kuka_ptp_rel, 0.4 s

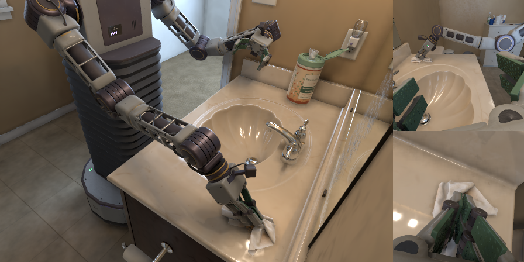R joints 46 -3 17 58 0 -62 158, 864 -310 900, 68 8 -73, 11 -99 0, 2. L joints 28 30 -3 93 -71 91 -45, 582 190 1096, 0 -98 -21, -96 -6 28, 112. Torso joints 364. Camera 923 -693 1454, -41 66 -62, 83 56 5

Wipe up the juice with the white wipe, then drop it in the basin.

R: PTP_REL {A1 8.67, A2 1.54, A3 -0.17, A4 -15.43, A5 -1.20, A6 6.71, A7 1.29}
R: GRIP(5.6)
L: PTP_REL {A1 -0.04, A2 0.02, A3 0.04, A4 0.06, A5 0.03, A6 0.00, A7 0.01}
